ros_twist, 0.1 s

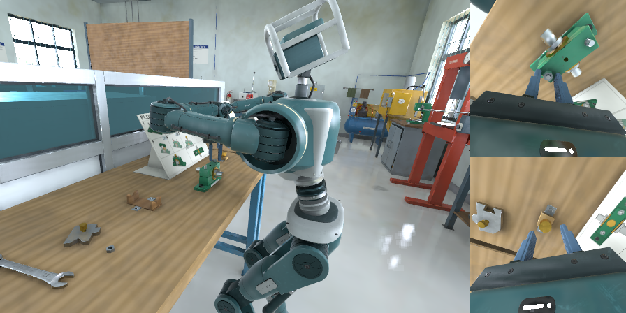R 463 -303 79, 1 0 -100, 72 69 1, 49. L 360 -40 100, 0 2 -100, 75 66 1, 27. Base. Camera -109 756 412, 41 -86 -31, -89 -44 6

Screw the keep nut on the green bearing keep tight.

right_twist: {linear: {x: 0.000, y: 0.000, z: 0.000}, angular: {x: 0.00, y: 0.00, z: 0.00}}
right_gripper: {position: 0.049}
left_twist: {linear: {x: -0.001, y: -0.005, z: 0.003}, angular: {x: 0.02, y: -0.01, z: 2.11}}
left_gripper: {position: 0.027}
cmd_vel: {linear: {x: 0.000, y: 0.000}, angular: {z: 0.00}}
